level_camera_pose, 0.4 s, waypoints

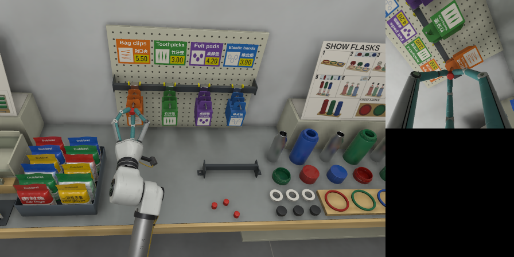R -141 674 713, -7 -4 100, -87 50 -4, 12, tips 0 -10 198, 11 7 198, -12 7 199. Base. Camera 925, 6 72 70, 100 -9 0
R465669428493496600413550496012t500500500i500500500m500500500 B500500500

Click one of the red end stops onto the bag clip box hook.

R465669431493496600413550496022t499519493i470486485m532483484
